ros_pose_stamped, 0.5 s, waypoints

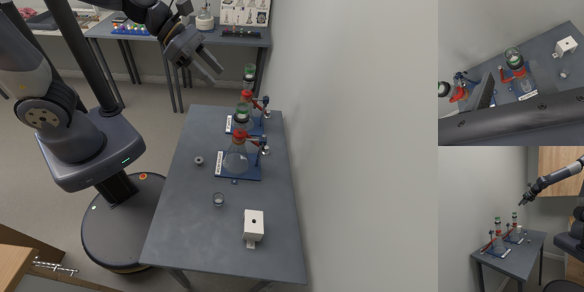R 335 354 363, 66 38 -65, 50 -87 0, 55. Camera 688 43 627, -48 45 -75, 68 74 1
pose: {position: {x: 0.3352, y: 0.3545, z: 0.3626}, orientation: {x: -0.877, y: -0.234, z: -0.406, w: 0.109}}
gripper: {position: 0.0549}

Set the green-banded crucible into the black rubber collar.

finished: true
